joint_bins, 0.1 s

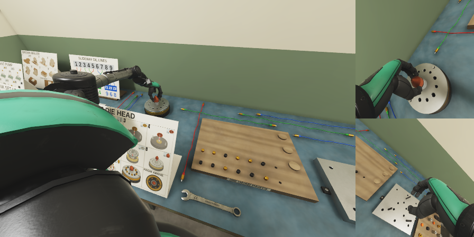R joints 70 47 -40 75 73 -81 -12, 602 -301 307, 1 0 -100, 87 50 1, 31, tips 15 23 124, 24 70 125, 6 70 125, -10 40 66, -21 39 60. L joints 66 74 -79 47 117 -45 -40, 490 655 101, -1 1 -100, -100 1 1, 29, tips 16 -25 124, 24 -69 125, 5 -68 126, -10 -43 56, -22 -42 51. Torso joints 371. Base. Head 43 40. Camera 72 59 557, 54 52 -66, 69 -73 -2

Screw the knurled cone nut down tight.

128 128 128 128 128 128 128 83 128 128 128 128 128 128 128 128 128 128 128 128 128 128 128 128 128 128 128 128 128 128 86 128 129 128 128 128 128 128 128 128 128 128 128 128 128 128 128 128 128 128 128 128
